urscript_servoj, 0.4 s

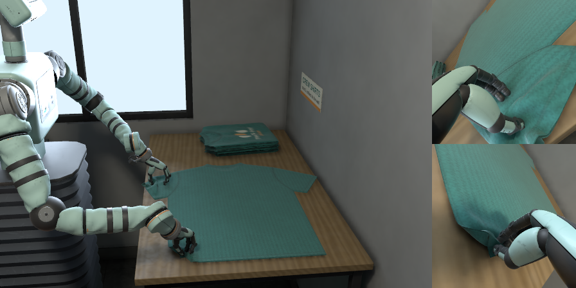R joints 17 25 -12 74 63 -62 -17, 488 -259 13, 0 0 -100, 82 57 0, 0, tips 15 36 101, 18 48 104, 4 48 104. L joints 23 49 -60 102 24 -63 90, 404 226 13, 0 0 -100, -100 0 0, 38, tips 12 -10 105, 18 -61 105, 4 -61 105. Torso joints 356. Base. Camera 474 -1415 856, 9 92 -38, 99 -10 0
servoj([0.2972, 0.4320, -0.2038, 1.2999, 1.1037, -1.0780, -0.2880]) # right
rq_move(255) # right
set_thumb([0.015, 0.036, 0.101]) # right
set_index([0.018, 0.048, 0.104]) # right
set_middle([0.004, 0.048, 0.104]) # right
servoj([0.3950, 0.8560, -1.0479, 1.7787, 0.4113, -1.1063, 1.5662]) # left
rq_move(134) # left
set_thumb([0.012, -0.010, 0.105]) # left
set_index([0.018, -0.061, 0.105]) # left
set_middle([0.004, -0.061, 0.105]) # left
set_torso([0.356])
set_base([0.000, 0.000, 0.0000])

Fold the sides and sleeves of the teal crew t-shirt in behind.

servoj([0.3133, 0.4244, -0.2072, 1.2748, 1.1004, -1.0704, -0.2950]) # right
set_thumb([0.018, 0.063, 0.084]) # right
set_index([0.016, 0.024, 0.092]) # right
set_middle([0.004, 0.036, 0.099]) # right
servoj([0.4060, 0.8467, -1.0497, 1.7534, 0.4168, -1.0921, 1.5558]) # left
rq_move(177) # left
set_thumb([0.012, -0.018, 0.105]) # left
set_index([0.018, -0.053, 0.105]) # left
set_middle([0.004, -0.055, 0.105]) # left
set_base([0.000, 0.000, 0.0003])
